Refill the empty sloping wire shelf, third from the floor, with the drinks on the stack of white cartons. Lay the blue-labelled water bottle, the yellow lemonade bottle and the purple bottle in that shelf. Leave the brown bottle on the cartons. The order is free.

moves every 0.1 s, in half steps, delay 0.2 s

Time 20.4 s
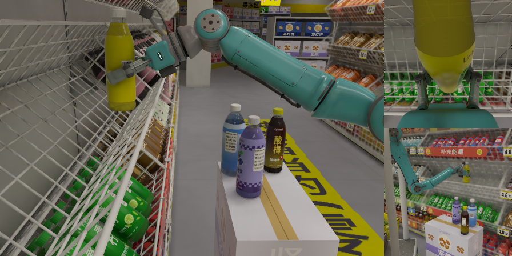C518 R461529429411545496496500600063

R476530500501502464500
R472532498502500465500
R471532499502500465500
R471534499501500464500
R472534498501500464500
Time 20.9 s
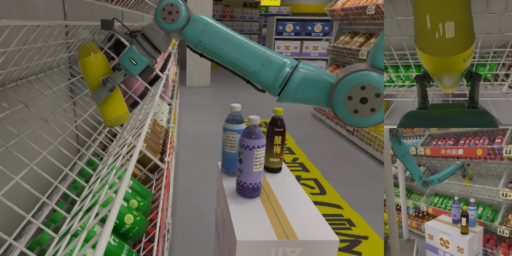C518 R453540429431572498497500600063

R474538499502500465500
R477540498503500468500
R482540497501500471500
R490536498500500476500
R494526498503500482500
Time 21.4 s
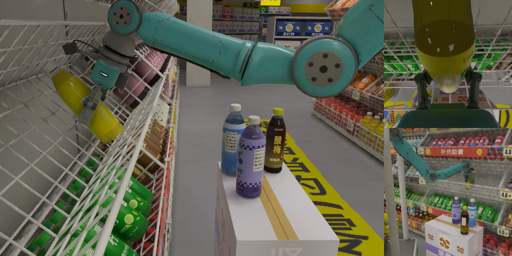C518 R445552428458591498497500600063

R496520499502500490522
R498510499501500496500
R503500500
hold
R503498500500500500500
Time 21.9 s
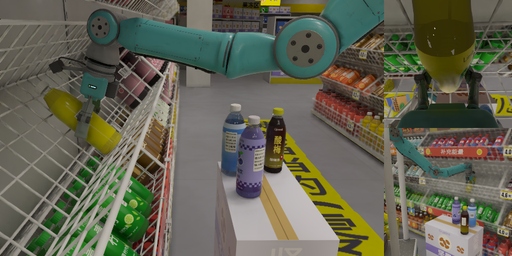C518 R443559428470595499497500600063

hold
hold
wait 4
R504496501
hold
hold
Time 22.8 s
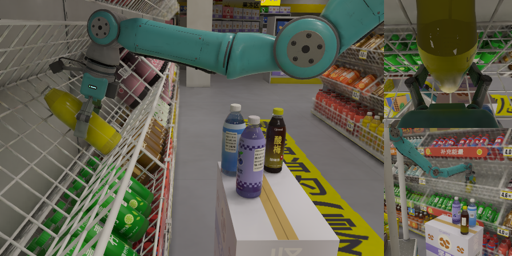C518 R443559428470595499497500600085

hold
R513482499500500507500
R526464501499500516500
R542448503498500523500
R554440503498500530500
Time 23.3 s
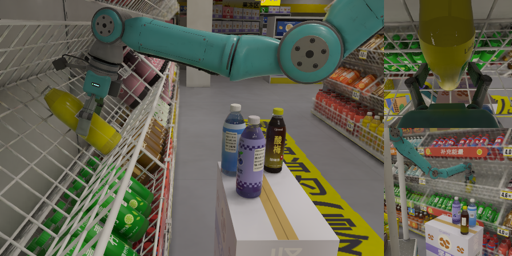C518 R445557428466594499497500600085

R562442502499500536500
R567446503498500538500
R575444501498498538500
R584438502498500535500
R588436503499500529500
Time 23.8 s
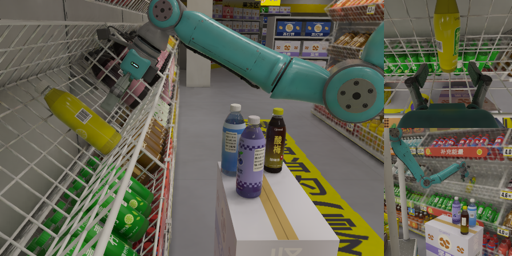C518 R461542429440580498497500600085

R591438503500500522511
R597448504499498519500
R603462503499500516500
R607476504499506509500
R607486507499514504500
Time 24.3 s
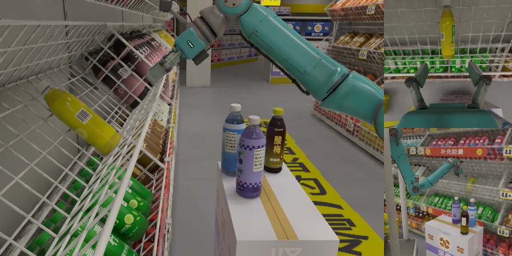C518 R485527430423564497496500600085

R608500510500518503500
R610514511500518500500
R607526511501520498500
R604536512501520498500
R602544515500518500500
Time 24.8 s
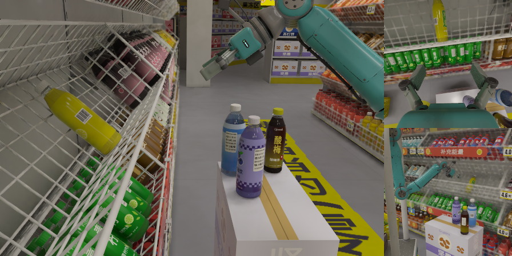C518 R514527432421561508510500599096

R599548515500518500500
R596554516500518500500
R592560515500518500500
R586566516501518498500
R583572517501520498500
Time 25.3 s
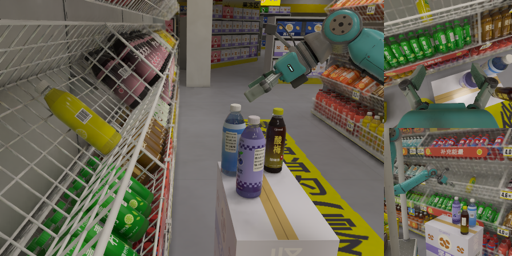C518 R541541436424561521526501596096

R578576518500520500500
R572582519500520500500
R562586519501520498500
R552588517501520498500
R536582515501518498500
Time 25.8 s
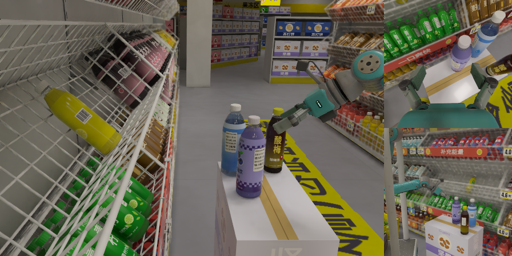C518 R561561441428562533543501590096

R520572514501516498500
R508556510501512498500
R501538506500508500500
R500518503
R500504500
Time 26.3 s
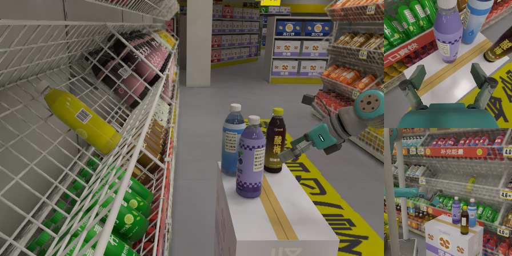C518 R567581445434562543554500584096

hold
hold
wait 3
R500500500
hold
hold
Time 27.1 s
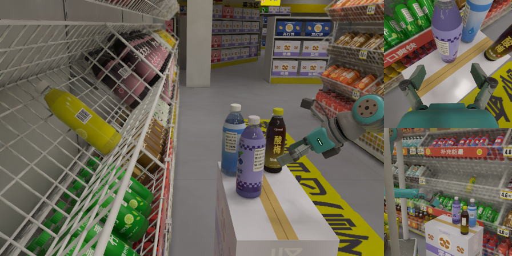C518 R567582445434562543555500583096

hold
R487508508503502502500
R472522519505502506500
R458532529508500510500
R451540532510500514500
R449540535510500514500
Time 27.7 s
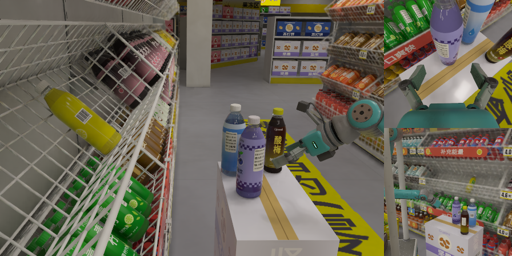C518 R564585447434560545556500583096

R453538533508500513500
R458532529508500513500
R464526524508500510500
R473520518504500508500
R480512515504500505460
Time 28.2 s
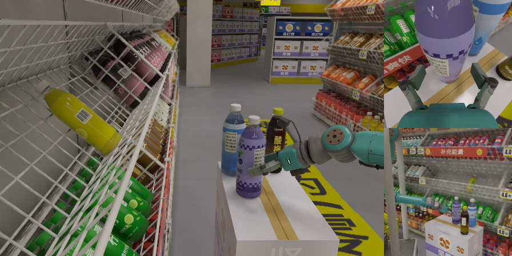C518 R550596456427547549556500583096

R487506508502500504460
R495500504502500501460
R500500500500500500460
R501498498500500500460
R501500498500500500490
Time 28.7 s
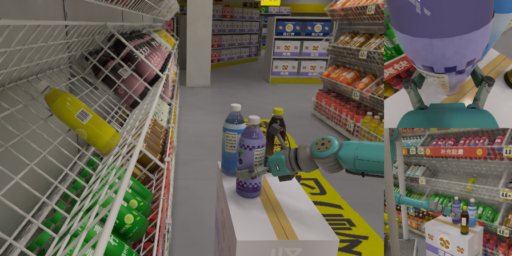C518 R545599460425542551556500583083

R501500498500500500490
R501498498500500500490
hold
hold
hold
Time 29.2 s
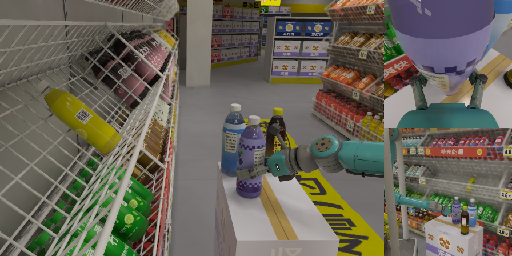C518 R545599460425542551556500583076

hold
R498480496500496500500
R494456491500490500500
R487430484502486501500
R480414469500484503500
R470408455502482504500
R465410446502482504500
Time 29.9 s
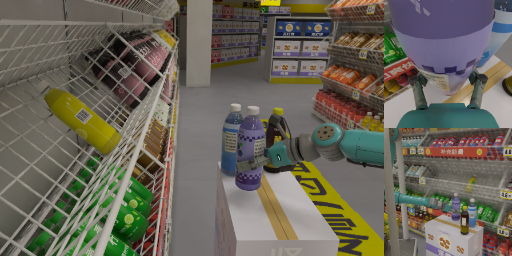C518 R543590457421543544549500587076

R460416438502482504500
R457416436501482506500
R455418435501484506500
R457422433501484506500
R455424432501484506500
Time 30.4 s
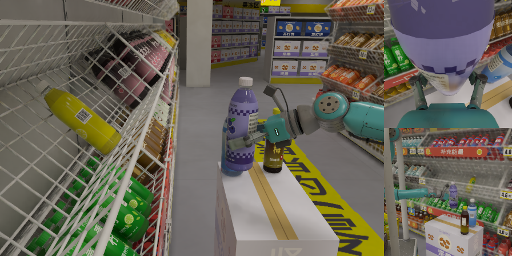C518 R533568441414540532535500594076

R453424431501484506500
R453422431501484506500
R453422431501482506500
R452422432500482507500
R452422432500484507500
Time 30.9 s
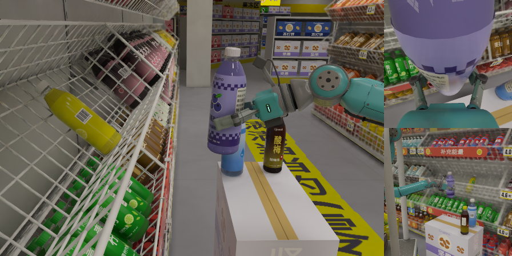C518 R520550423409537520522500598076

R453420435501484508500
R455416439501482508500
R457416446500482507500
R462420454499482509500
R473430469499484509500
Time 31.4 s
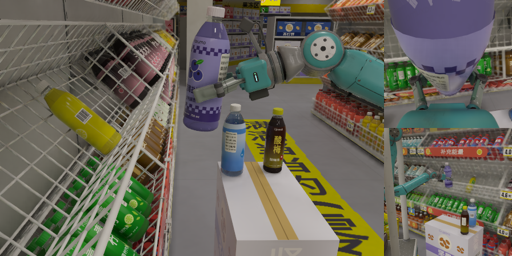C518 R508530406405532506507500600076

R483442483500488507500
R491464491
hold
hold
hold
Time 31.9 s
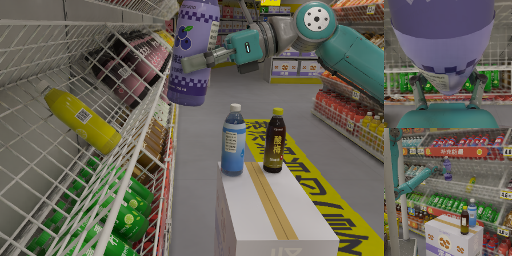C518 R502517400404527497497500600076

R483490500500500507500
R460486499500500514500
R436488497499498519500
R420496495500500522500
R411514494500500517500
R411530494
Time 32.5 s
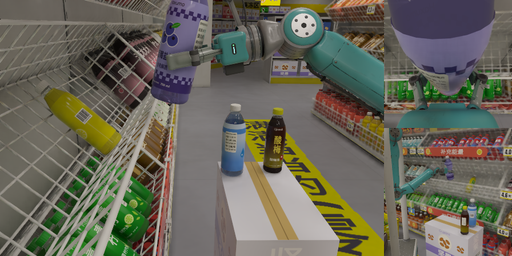C518 R493516400402519496496500600076

R417540496499500494500
R427544496501500481500
R443540494502500472500
R456532496502500465500
R468526500502500462500
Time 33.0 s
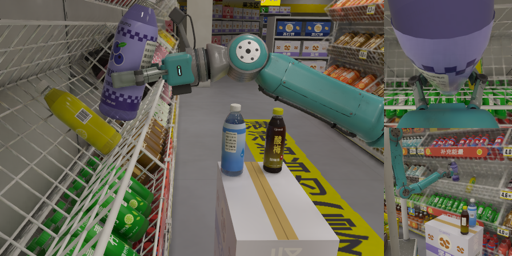C518 R470526399402517496496500600076

R476520500501500464500
R481518499501500464500
R482514497502500465500
R484516499502500465500
R484518499501500464500
